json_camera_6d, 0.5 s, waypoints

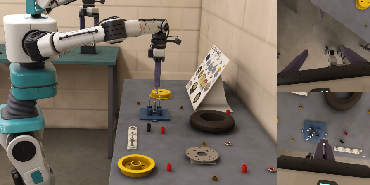R 82 -38 1665, -3 95 30, 1 30 -96, 6. L -278 -312 2079, -2 95 30, 64 24 -73, 128. Base. Camera 1486, 2 -95 -30
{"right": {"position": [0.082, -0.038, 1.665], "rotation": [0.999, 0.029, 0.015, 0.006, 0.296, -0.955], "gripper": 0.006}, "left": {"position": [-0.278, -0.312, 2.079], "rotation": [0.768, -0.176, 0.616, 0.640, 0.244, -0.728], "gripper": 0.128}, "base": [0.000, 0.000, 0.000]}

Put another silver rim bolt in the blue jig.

{"right": {"position": [0.099, 0.009, 1.720], "rotation": [1.000, 0.017, 0.012, 0.006, 0.301, -0.954], "gripper": 0.000}, "left": {"position": [-0.278, -0.312, 2.079], "rotation": [0.768, -0.175, 0.616, 0.640, 0.243, -0.729], "gripper": 0.128}, "base": [0.000, 0.000, 0.000]}
